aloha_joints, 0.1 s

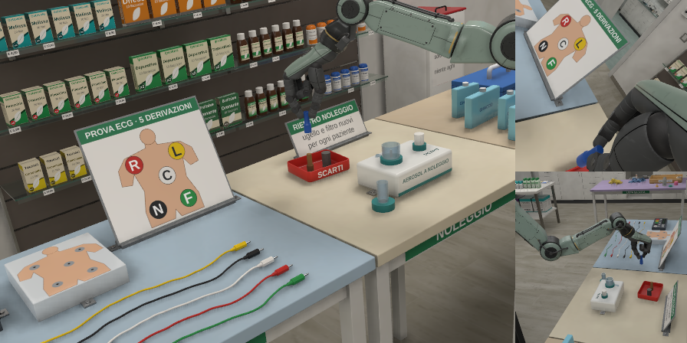R joints -27 27 84 5 -73 -8, 662 339 1050, 2 1 -100, 82 58 2, 0, tips 20 43 148, 21 70 150, 8 54 77, -14 51 68. Torso joints 823. Base. Camera -395 1202 1452, 77 -51 -37, -59 -80 -12
[-0.474, 0.466, 1.468, 0.088, -1.275, -0.139, 0.00, 0.020, 0.043, 0.148, 0.021, 0.070, 0.150, 0.008, 0.054, 0.077, -0.014, 0.051, 0.068, 0.823, 0.000, 0.000, 0.000]

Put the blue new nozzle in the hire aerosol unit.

[-0.450, 0.342, 1.652, 0.110, -1.346, -0.162, 0.00, 0.021, 0.052, 0.146, 0.023, 0.061, 0.147, 0.008, 0.054, 0.076, -0.014, 0.051, 0.068, 0.823, 0.000, 0.000, 0.000]
